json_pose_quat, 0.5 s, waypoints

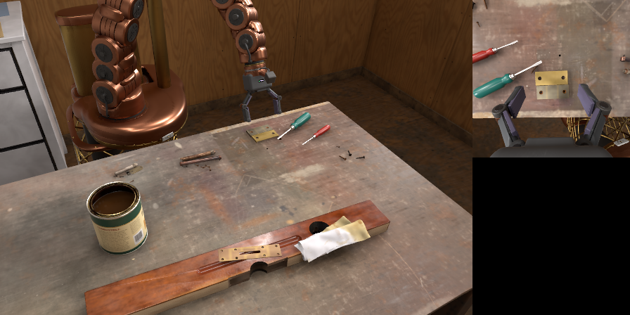R 411 357 60, 43 0 -90, 0 -100 0, 91. Camera 1262 -137 697, -70 33 -63, 43 91 1
{"arm": {"position": [0.411, 0.357, 0.060], "rotation": [0.000, 0.976, 0.002, 0.220], "gripper": 0.091}}

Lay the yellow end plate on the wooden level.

{"arm": {"position": [0.434, 0.356, 0.013], "rotation": [0.000, 0.976, 0.003, 0.219]}}
